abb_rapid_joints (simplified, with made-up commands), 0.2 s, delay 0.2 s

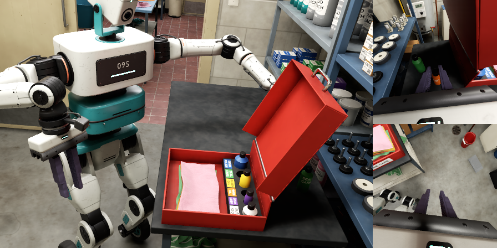R joints 107 73 -90 112 -84 94 27, 434 -351 177, 17 3 -98, 21 -98 0, 32. L joints 99 65 -118 75 -30 35 -68, 635 355 95, 59 -54 -60, -67 -74 0, 24. Torso joints 325. Base. Camera 1078 -620 780, -60 62 -51, 68 73 9
T_ROB_R: MoveAbsJ [106.5,73.3,-89.6,112.2,-84.3,94.2,27.1], v10, fine, tool0;
T_ROB_R: g_MoveTo 31.9;
T_ROB_L: MoveAbsJ [98.8,64.9,-118.0,75.4,-29.9,35.3,-67.7], v10, fine, tool0;
T_ROB_L: g_MoveTo 23.8;
Set_torso [324.6];
Set_base [0.0,0.0,0.0];

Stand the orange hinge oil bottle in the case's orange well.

T_ROB_R: MoveAbsJ [106.5,73.4,-89.6,112.3,-84.3,94.2,27.1], v10, fine, tool0;
T_ROB_L: MoveAbsJ [99.9,65.1,-118.3,75.8,-30.7,35.7,-66.7], v30, fine, tool0;
T_ROB_L: g_MoveTo 14.9;
Set_base [-0.1,0.1,0.0];
